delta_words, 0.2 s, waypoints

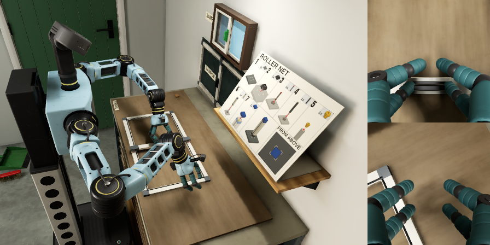R 92 836 734, 46 88 -5, -10 0 -99, 37, tips 19 -26 131, 19 27 131, -19 27 131, -19 -27 131. L -59 873 1020, 16 87 -47, -95 0 -32, 11, tips 19 17 128, 19 -11 127, -19 -27 131, -19 29 131. Base. Camera 937, 3 60 80, 100 -6 0

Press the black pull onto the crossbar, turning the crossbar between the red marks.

R right 0 close 1i500500500m500500500r500500500 L right 0 tipaway 0 open 2t500498499i500503499m500521494r500478493 B500500500
